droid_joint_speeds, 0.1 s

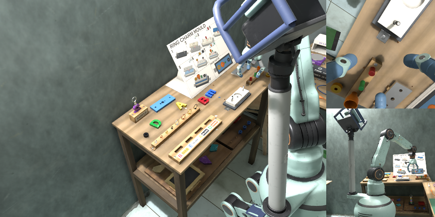R joints 34 15 100 8 55 -50, 387 -256 93, 0 0 -100, 98 22 0, 73, tips 0 -45 147, 38 22 147, -38 22 146. Torso joints 143. Base. Camera -285 719 923, 62 -40 -68, -61 -79 -9

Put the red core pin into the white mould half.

[0.10, 0.19, -0.17, -0.01, -0.02, -0.14, 0.49, 0.000, 0.000, 0.000, 0.000, 0.000, 0.000, 0.000, 0.000, 0.000, 0.000, 0.000, 0.000, 0.00]
